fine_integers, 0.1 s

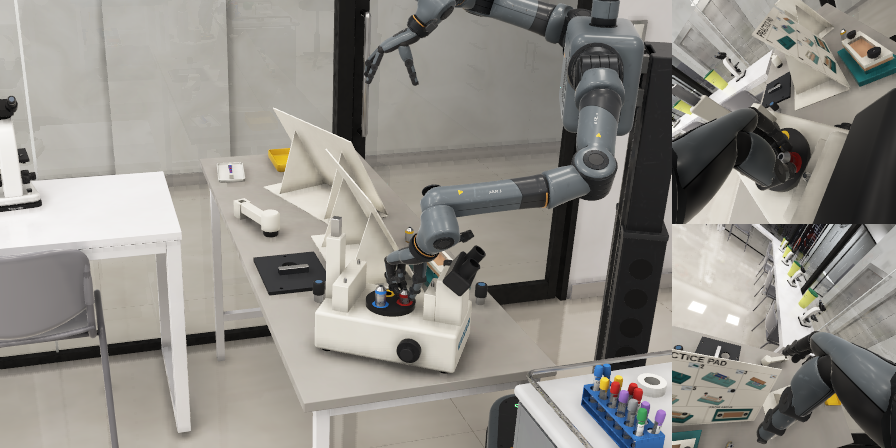R 563 67 493, 0 0 -100, 100 0 0, 96, tips 17 -13 122, 29 106 123, 6 107 125, -18 107 121. L 450 556 139, 0 -1 -100, -77 64 -1, 16, tips 17 -31 123, 25 -63 124, 6 -64 125, -13 -42 57. Base. Camera 279 2343 1059, 17 -90 -39, -98 -19 2
56271,6750,49287,22214,22211,7,9600,1684,-1277,12191,2906,10598,12349,560,10701,12461,-1797,10680,12108,44963,55553,13906,13366,-28406,223,1576,1707,-3118,12307,2495,-6286,12431,560,-6402,12454,-1345,-4171,5656,0,0,0

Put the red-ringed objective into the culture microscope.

56278,6779,49284,22216,22215,-10,9600,1682,-1266,12195,2905,10593,12350,560,10697,12462,-1797,10676,12109,45041,55657,13882,12657,-28720,319,91,1634,-4185,12004,2504,-5684,12260,560,-5692,12201,-1341,-4330,5604,2,1,-4
